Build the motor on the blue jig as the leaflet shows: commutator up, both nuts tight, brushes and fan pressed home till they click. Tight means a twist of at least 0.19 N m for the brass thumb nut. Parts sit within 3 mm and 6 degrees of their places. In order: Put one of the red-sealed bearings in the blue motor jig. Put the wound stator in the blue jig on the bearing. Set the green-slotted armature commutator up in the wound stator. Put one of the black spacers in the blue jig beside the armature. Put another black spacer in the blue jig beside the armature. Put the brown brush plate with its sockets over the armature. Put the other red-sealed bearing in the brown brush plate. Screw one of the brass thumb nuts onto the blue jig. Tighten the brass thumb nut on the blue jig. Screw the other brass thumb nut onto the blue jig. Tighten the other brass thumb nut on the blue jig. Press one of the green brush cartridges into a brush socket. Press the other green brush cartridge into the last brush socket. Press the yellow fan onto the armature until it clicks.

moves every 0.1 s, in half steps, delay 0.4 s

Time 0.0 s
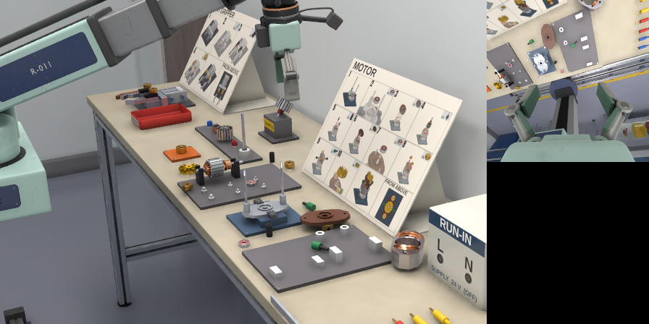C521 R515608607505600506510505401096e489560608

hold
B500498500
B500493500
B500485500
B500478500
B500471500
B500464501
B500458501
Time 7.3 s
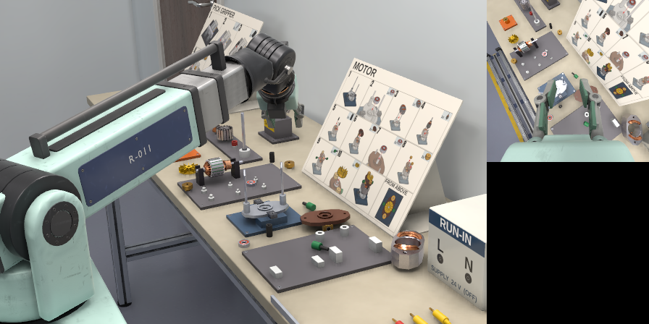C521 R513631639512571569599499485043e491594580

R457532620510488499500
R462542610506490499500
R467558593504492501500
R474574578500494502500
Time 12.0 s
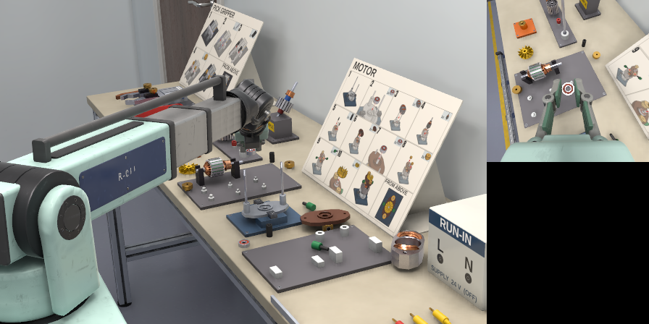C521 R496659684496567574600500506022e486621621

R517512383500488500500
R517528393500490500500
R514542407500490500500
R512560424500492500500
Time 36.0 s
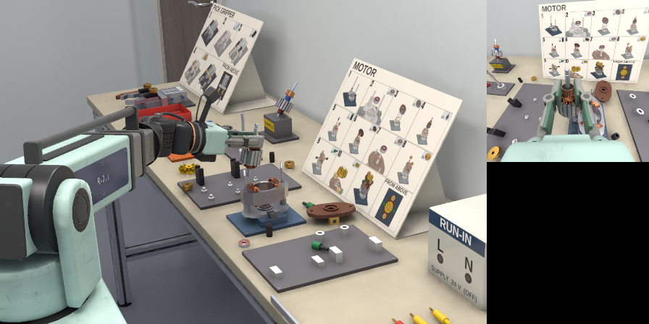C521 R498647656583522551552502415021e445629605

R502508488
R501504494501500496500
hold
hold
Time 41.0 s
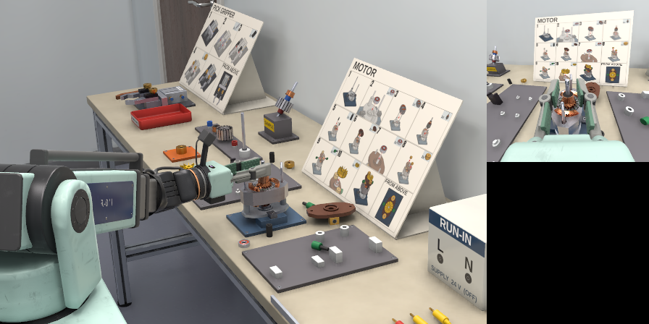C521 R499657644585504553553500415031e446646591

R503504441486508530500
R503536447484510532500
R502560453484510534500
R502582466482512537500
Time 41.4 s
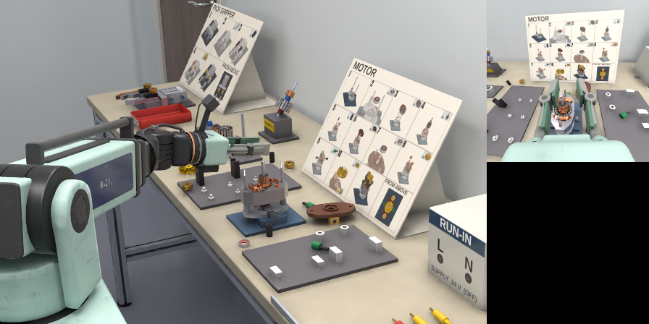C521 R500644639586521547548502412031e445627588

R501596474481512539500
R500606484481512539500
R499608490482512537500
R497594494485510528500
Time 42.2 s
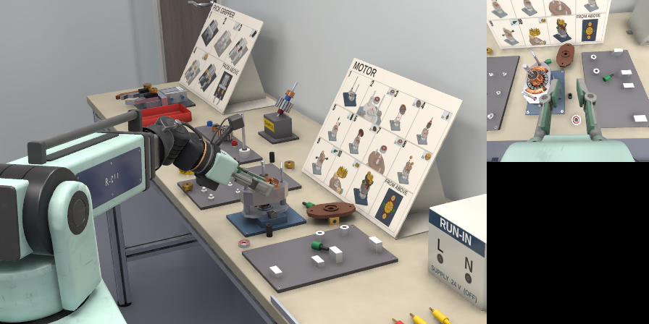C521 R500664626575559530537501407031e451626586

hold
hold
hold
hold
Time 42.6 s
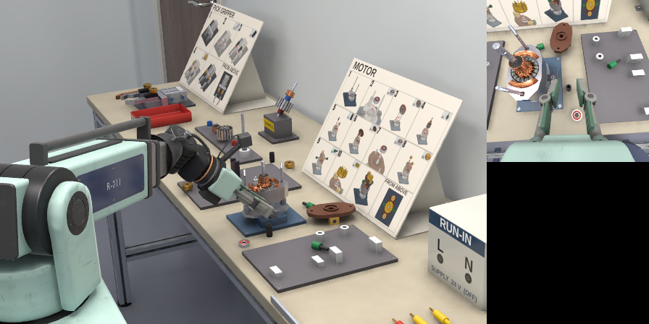C521 R500673626570567526534500406031e453630588

R500500500500500500488
hold
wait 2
R502508502
R506526501
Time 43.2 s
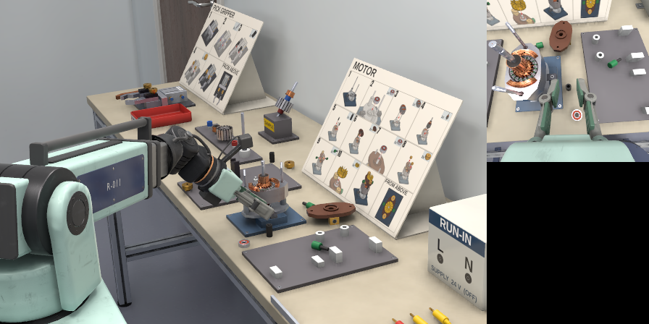C521 R500673626569568525534500406030e453630589

R510540503
R512546502498500502500
R512544502
R510536503
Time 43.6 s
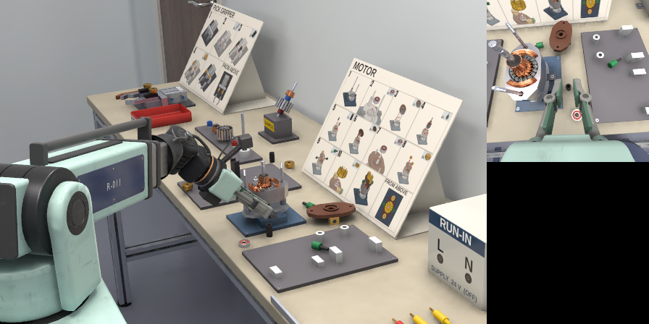C521 R500674626569568525534500406019e453630589

R506528503
hold
hold
hold
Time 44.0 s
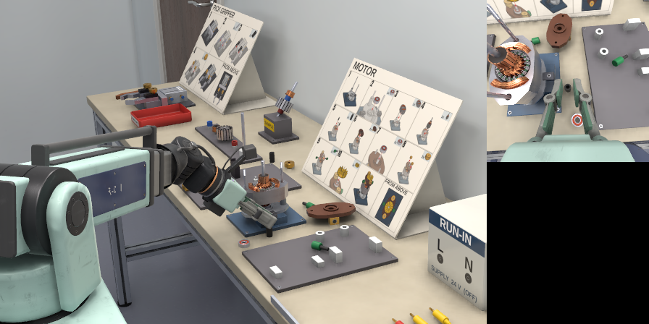C521 R502680627569568525534500406019e455635590

hold
R500500500500500500481
hold
hold
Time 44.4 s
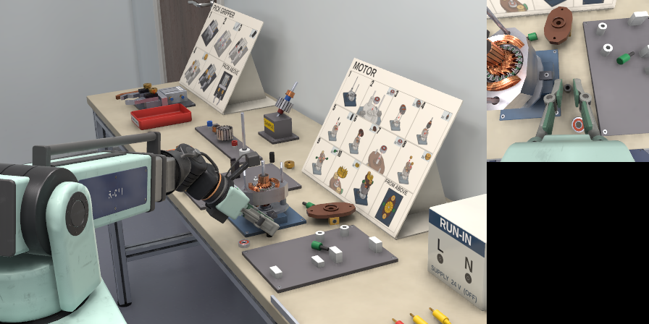C521 R503683627569568525534500406019e456638590

hold
hold
hold
R500498500
R500482500
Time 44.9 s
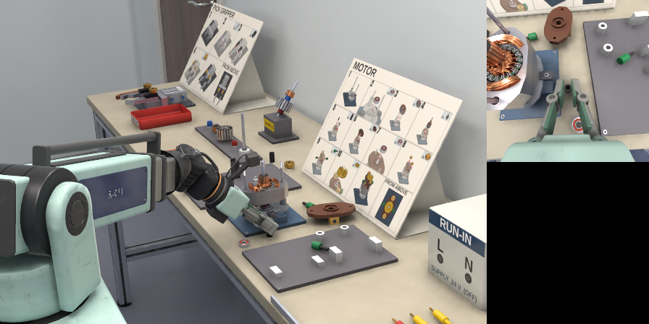C521 R503683627569568525534500406013e456638590

R500460500
R501428504500498500500
R503402512
R509386523500496498500
R515384536
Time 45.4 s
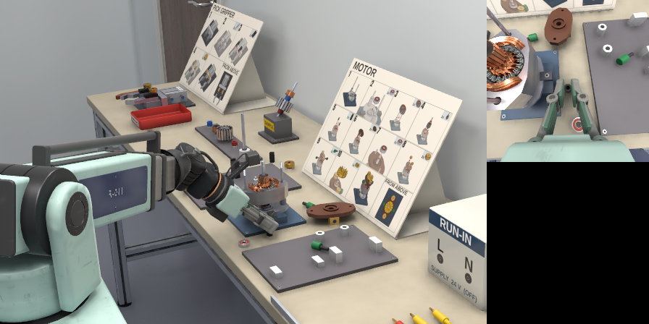C521 R503682627569568525534500406012e456637590

R521392556502496498500
R527402573502496498500
R533418586
R534434590
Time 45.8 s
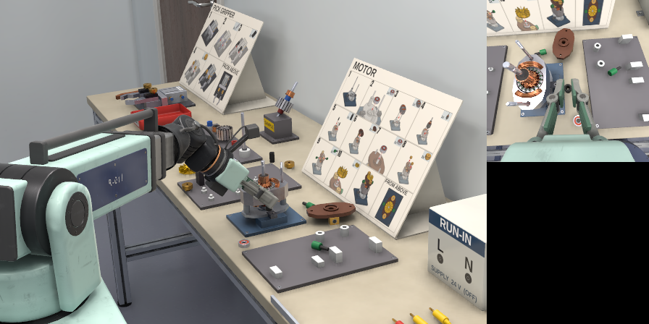C521 R503667629568568526535500406012e456626591

R528464575500498500500
R519490554
R512504531
hold
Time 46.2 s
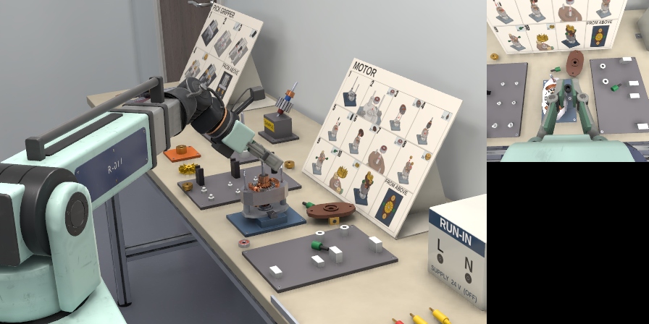C521 R508652640568568527537500407012e460613600

R503502508
hold
hold
R500500500
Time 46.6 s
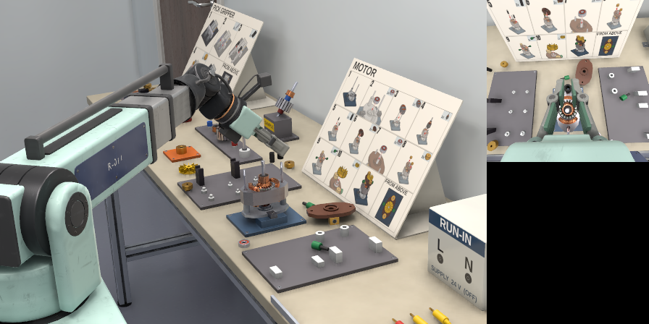C521 R511650649568568527538500407012e463610610

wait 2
R500506500
R500512500
R500516500
R500518500
R500522500
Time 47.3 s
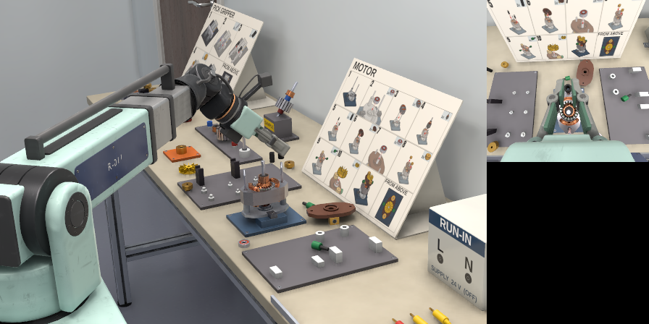C521 R511650649568568528538500407012e464610610

R500530500
R500544500
R500554500
R500552500
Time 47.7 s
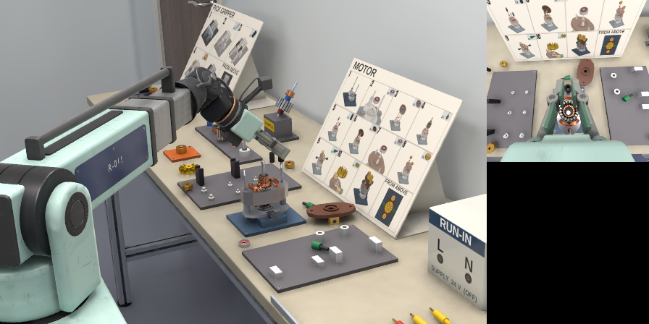C521 R511652649568568528538500407012e464612610

R500542500
R500526500
hold
hold
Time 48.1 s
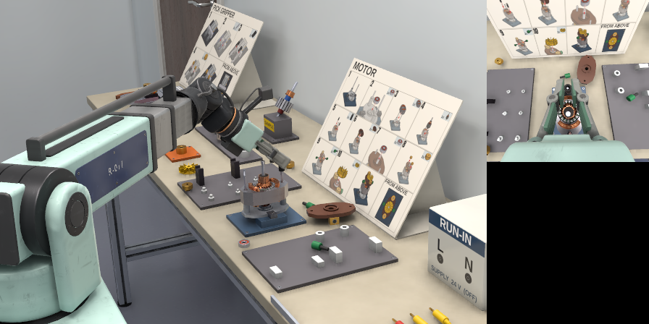C521 R511658649568568528538500407012e464617610

hold
R500502500500500500519
hold
hold
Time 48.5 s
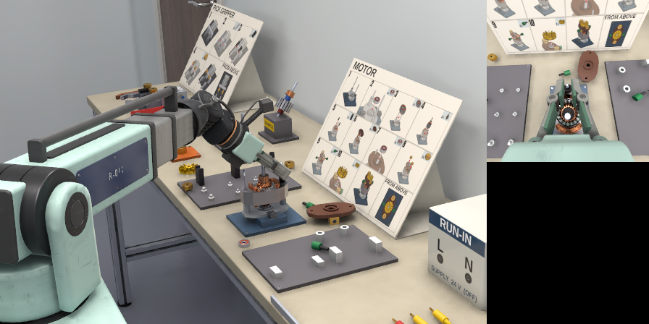C521 R511663649568568528538500407012e464622610

hold
R498496500
R494480499
R492460497
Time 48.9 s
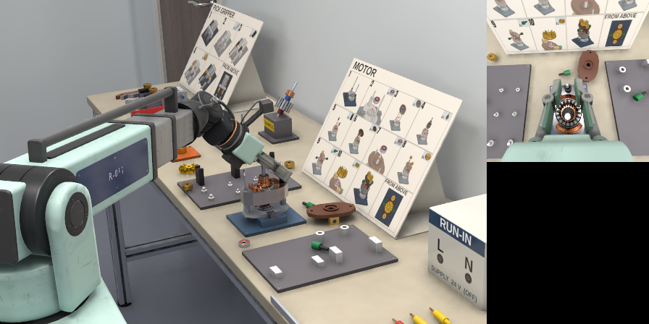C521 R511664649568568528538500407031e464622610

R490436501500498500500
R493422509500496498500
R496420529502494498500
R496430549502494498500
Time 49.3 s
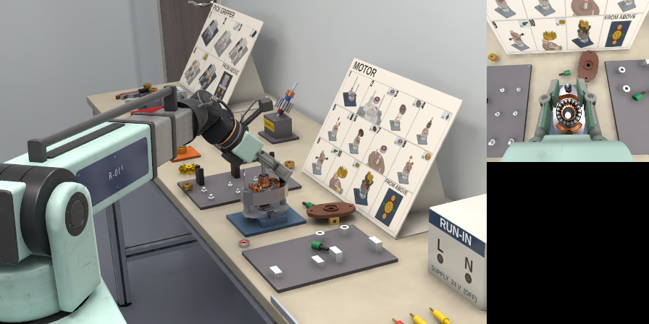C521 R511662649568568528538500407031e464621610

R496450577502492498500
R495470601502492498500
R493484622501490496500
R493494634501488496500
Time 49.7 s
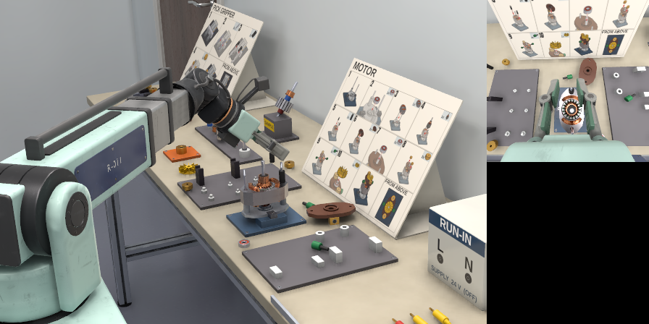C521 R509650652568567529540500408031e463612611

R492498642501484496500
R490500644503484496500
R492500646503484496500
R492500646503484496500
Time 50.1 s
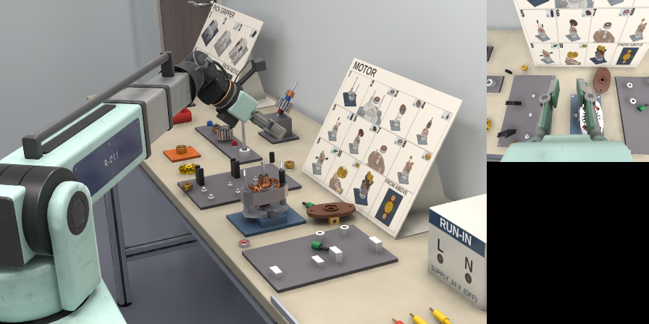C521 R509645667567566533544500410031e463608623

R490500646503482496500
R490500646503482496500
R492502640503484496500
R493506632504486498500
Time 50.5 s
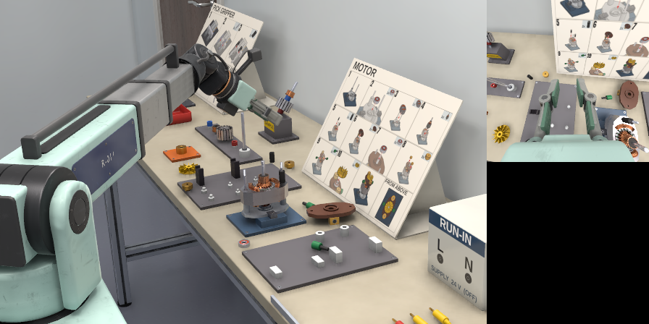C521 R507645690566564539551500414031e463608642

R492520614504488498500
R494536594504488498500
R494562565502488498500
R495586543502490498500
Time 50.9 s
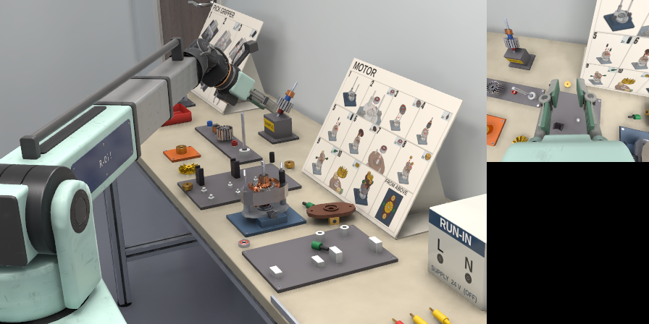C521 R506645713564562546559500419031e464609661

R497608525502490498500
R500616512502490498500
R501604504502492498500
R500580500
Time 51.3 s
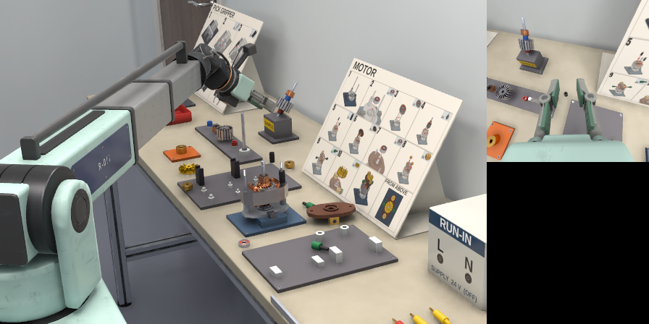C521 R505652728561561551564500423031e464615674

R500548500
R500526500
R500510500
hold
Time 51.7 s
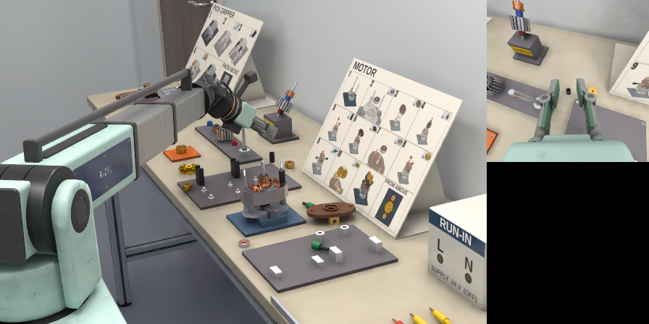C521 R505669730560559554567500426031e465630675

hold
hold
hold
R502518504
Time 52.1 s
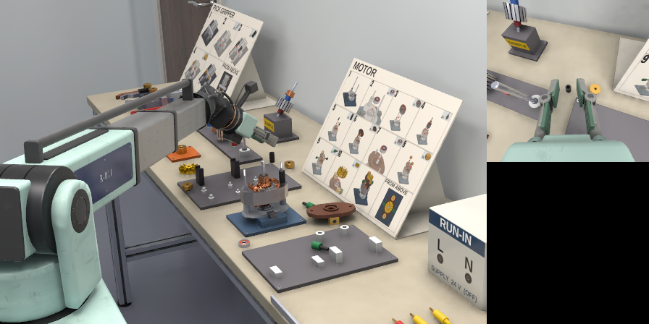C521 R505673730559559555568500426031e465636675

R507536507
R509548509
R511548509
R509540509498500500500
R507532507
R505522505
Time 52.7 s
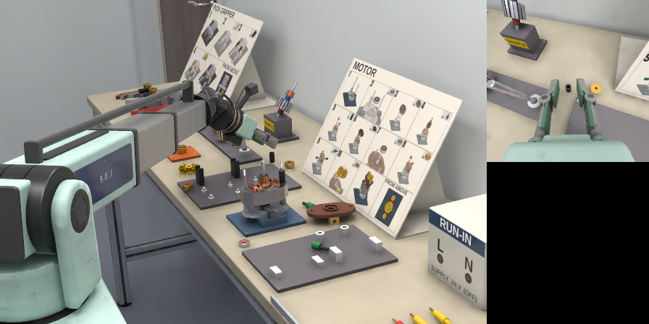C521 R505675730559559555568500426031e466638675

hold
hold
hold
hold
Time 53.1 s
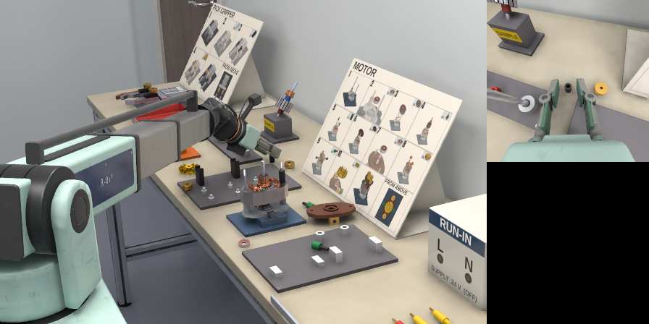C521 R507682732559559554568500426031e467644677

R500500500500500500469
hold
hold
hold
hold
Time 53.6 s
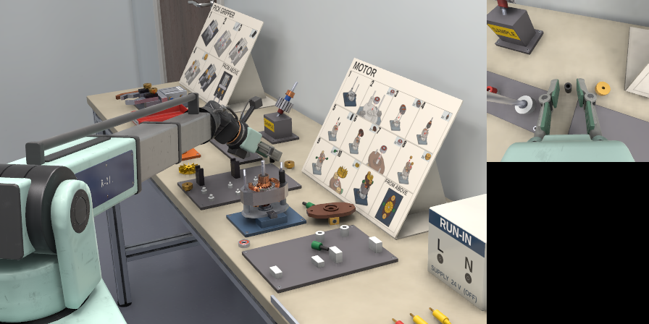C521 R507684732559560554568499426031e467645678

hold
R500498500
R500484498
R499466494
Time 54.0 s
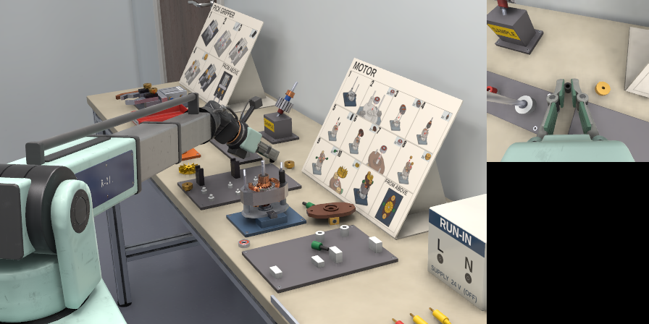C521 R507684732559560554568499426012e467645678

R494454472
R491448449500502500500
R485448417
R482448393500506500500
R479450380500506500500
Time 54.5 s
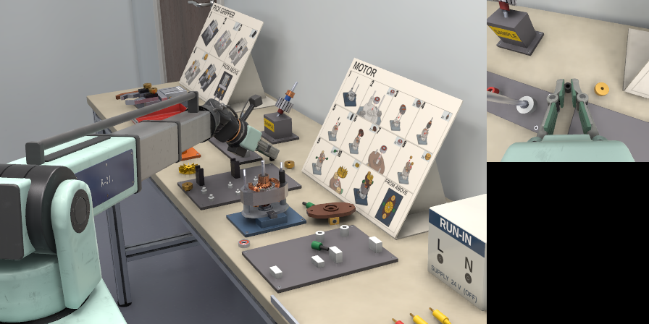C521 R507682732559560554568499426012e467643677

R478452374500508500500
R477452370500508500500
R477454370500508500500
R477454370500508500500
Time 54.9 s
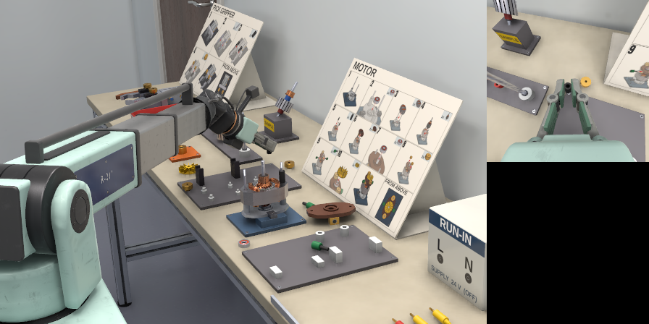C521 R505674721560560553567500426012e465636667

R477456370500510500500
R477456370500510500500
R477454370500510500500
R477454370500510500500
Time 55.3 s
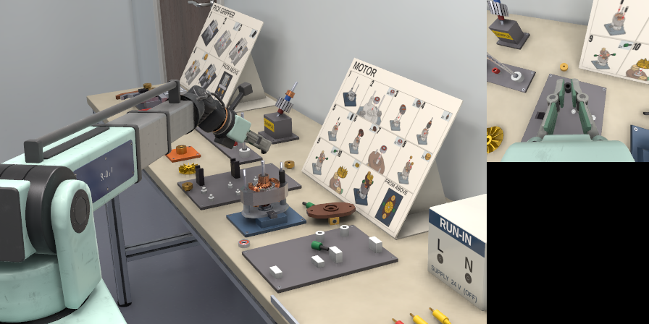C521 R502666701562559551564500423012e460629648

R477454370500508498500
R477456368500508498500
R477458370500508500500
R478464374500508500500
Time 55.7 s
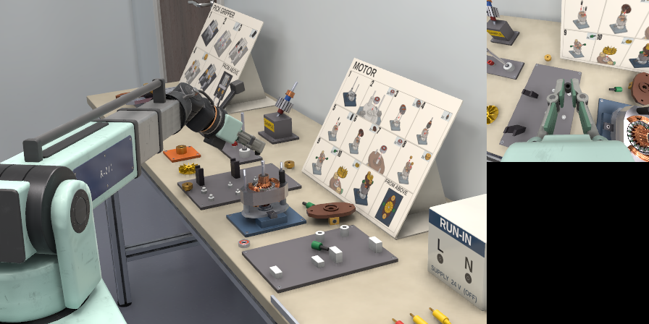C521 R498659680564560548560500420012e455622629

R479476386
R485492411
R490506437
R495510464500502500500
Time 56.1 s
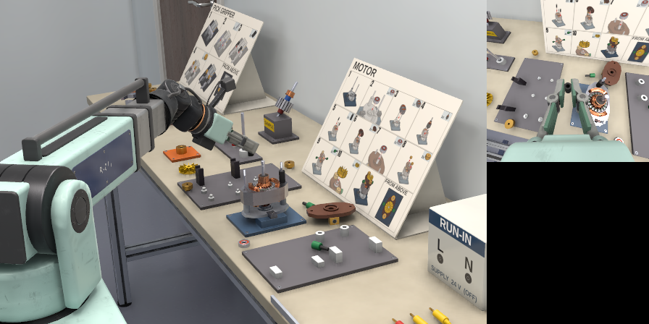C521 R494651659567559545556500417012e450616609

R498508482
hold
hold
hold
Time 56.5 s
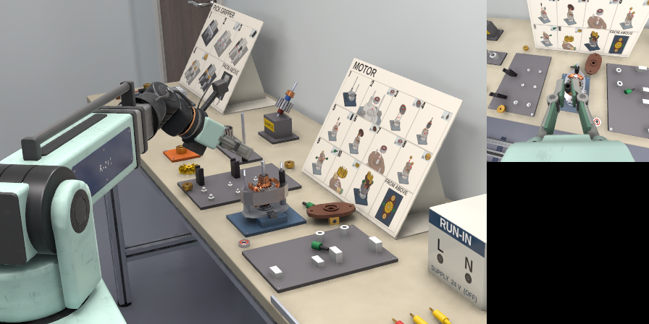C521 R491649643568559544554500416012e447614594

hold
hold
R498506500
R498510500502500500500
R498514500
